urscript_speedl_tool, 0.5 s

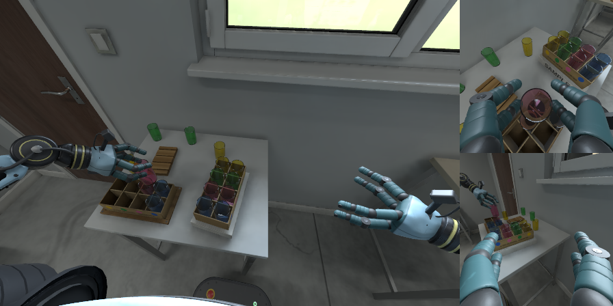R 297 364 196, -69 22 69, 71 2 70, 112, tips 19 -66 131, 19 66 131, -19 66 131, -19 -66 131. L -274 414 323, 62 67 40, 54 1 -84, 43, tips 19 29 131, 19 -30 131, -19 -31 131, -19 31 131. Base. Camera 628, 0 75 66, 100 0 0

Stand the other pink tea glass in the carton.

speedl(in_tool([0.000, -0.001, -0.002, 0.00, 0.00, 0.00]), a=5) # right
rq_move(0) # right
set_thumb([0.000, 0.000, 0.000]) # right
set_index([0.000, 0.000, 0.000]) # right
set_middle([0.000, 0.000, 0.000]) # right
set_ring([0.000, 0.000, 0.000]) # right
speedl(in_tool([-0.121, 0.032, -0.012, 0.07, 0.00, -0.08]), a=5) # left
rq_move(157) # left
set_thumb([0.000, 0.000, 0.000]) # left
set_index([0.000, 0.000, 0.000]) # left
set_middle([0.000, 0.002, 0.000]) # left
set_ring([0.000, -0.002, 0.000]) # left
set_base([0.000, 0.000, 0.000])
